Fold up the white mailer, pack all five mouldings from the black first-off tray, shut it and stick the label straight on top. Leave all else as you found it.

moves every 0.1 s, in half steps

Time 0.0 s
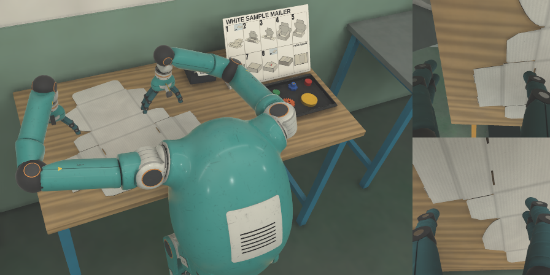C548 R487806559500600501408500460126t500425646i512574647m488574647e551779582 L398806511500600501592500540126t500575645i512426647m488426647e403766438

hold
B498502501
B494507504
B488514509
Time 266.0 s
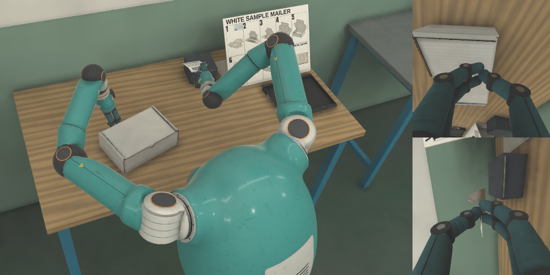C548 R522790592484526595510596475000t500493645i512504647m488505646e580720545 L444794523515598514436499577000t500504644i512496646m488494646e430752442

R445486416500488498500e455492492
R445492416498490498500e449496491
R445496416498490498500e442502488
R444500414498488498500e434496482
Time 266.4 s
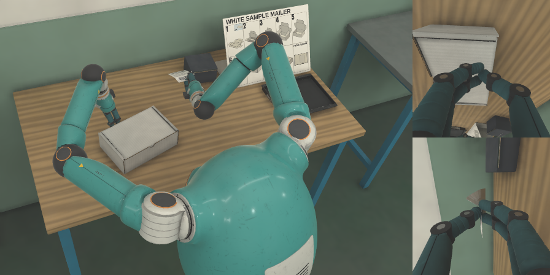C548 R509788574477528593514596475000t500493645i512504647m488505646e569719543 L444794523515598513436499577000t500504644i512496646m488494646e430752442

R444498414498488498500e431492476
R446500416498490498500e433500476
R446504416498490498500e436510477
R445504416498488498500e437510473
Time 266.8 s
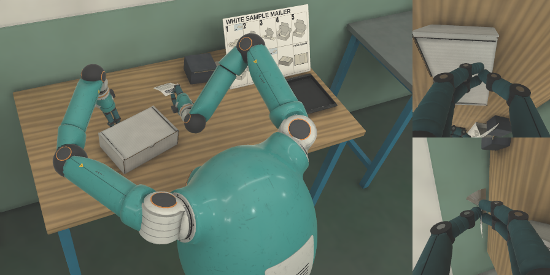C548 R497788555469530590517595475000t500493645i512504647m488505646e555719538 L444794523515598514436499577000t500504644i512496646m488494646e430752442

R445508416498488498500e436514471
R445510416498488498500e433512464
R447516418498490498500e425504449
R445520418498488498500e428506444
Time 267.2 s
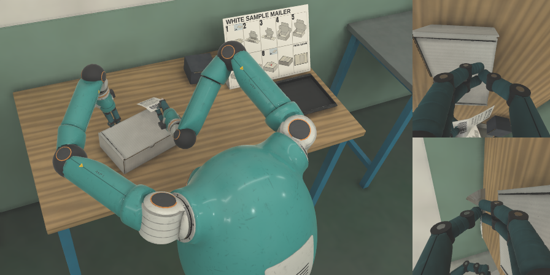C548 R485791536462532587520595474000t500493645i512504647m488505646e539721529 L444794523515598514436499577000t500504644i512496646m488494646e430752442

R451524425498488498500e443518455
R471522453e466520475
R491506486
hold
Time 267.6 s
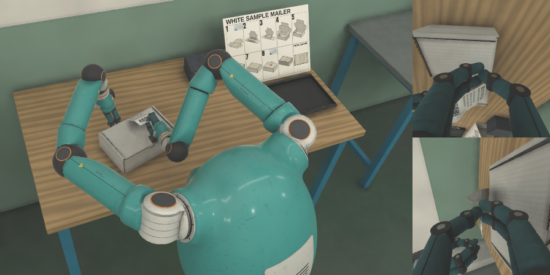C548 R477794525458533584522594474000t500493645i512504647m488505646e531724522 L444793523515598514436499577000t500504644i512496646m488494646e430752442

hold
R499500494498498500500 L526502517
R498502490498496500500 L551500536
R501508494 L556500541
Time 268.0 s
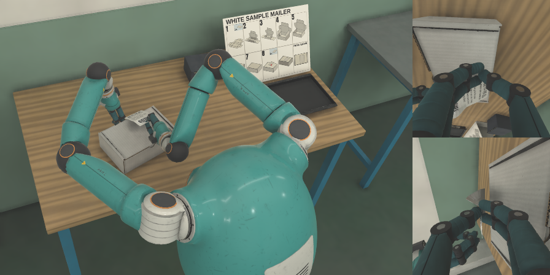C548 R477794524456533584522594474000t500493645i512504647m488505646e531724522 L450794527515598514436499577000t500504644i512496646m488494646e433752446

R503516495 L549502538
R503522495 L551512536
R505524493 L555524537
R507522492 L552534531
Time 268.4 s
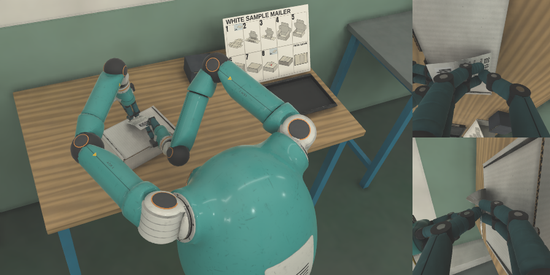C548 R478799523456534583522594474000t500493645i512504647m488505646e530728522 L461796535515598513436500577000t500504644i512496646m488494646e441752454

R507518492 L542538521
R503512495 L523538509
L508534500
L502526498
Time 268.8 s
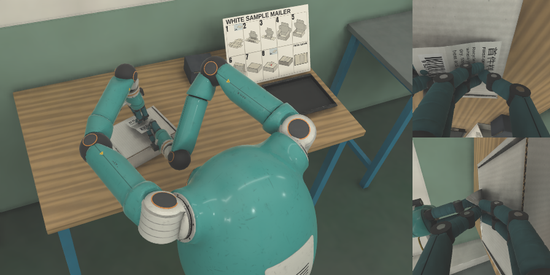C548 R479801522456533583522594474000t500493645i512504647m488505646e529730521 L467804538515598513436499577000t500504644i512496646m488494646e445756457

L500520498
L500518500
L500518500
L498518500
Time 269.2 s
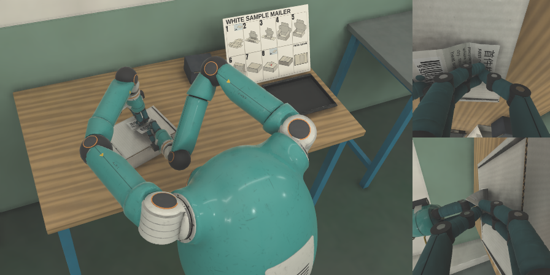C548 R479801522456533583522594474000t500493645i512504647m488506646e529730521 L467806538515598514436499577000t500504644i512498644m488494646e445757457

hold
hold
Li500499502
R498498502
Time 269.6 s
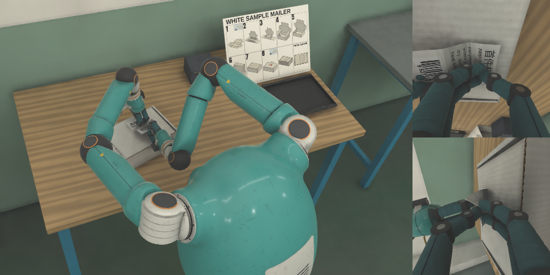C548 R479802522456534583522594474000t500493645i512504647m488506646e529730521 L468806538515598514436499577000t500505644i512498644m488494646e445757457

Lt500490495i500505499m500507497
R499498504 Lt500482490i500512495m500513493
Lt500478487i500516493m500516492
R498500502 Lm500515492
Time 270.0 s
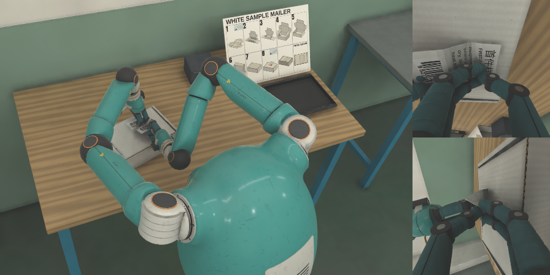C548 R479801522456534583522594474000t500493645i512504647m488506646e529730522 L468807538515598514436499577000t500501643i512498643m488497644e445757457

hold
Rt500509496i500492496m500494498
Rt500503499i500497499m500498499 Lm500514493
R500498502t500499500i500501500m500501500
